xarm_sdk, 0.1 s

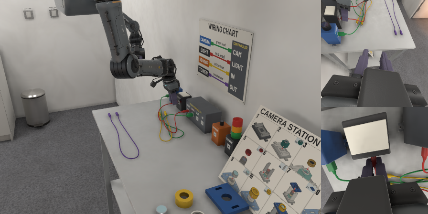R 416 -78 54, 21 -2 -98, -7 -100 0, 12. L 333 216 182, -26 -78 -57, -95 31 0, 30. Base. Camera -268 -1335 685, 39 82 -42, 90 -44 -1
right.set_servo_cartesian([416.1, -77.9, 53.8, 179.9, -12.3, -4.1])
right.set_gripper_position(105)
left.set_servo_cartesian([332.9, 215.8, 182.0, -179.8, -55.4, -108.3])
left.set_gripper_position(270)
base.move(0.0, 0.0, 0.0)

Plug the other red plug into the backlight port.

right.set_servo_cartesian([423.4, -78.7, 55.8, 180.0, -12.8, -4.2])
right.set_gripper_position(0)
left.set_servo_cartesian([334.1, 215.7, 182.3, -179.7, -55.4, -108.4])
base.move(0.1, 0.0, 0.0)
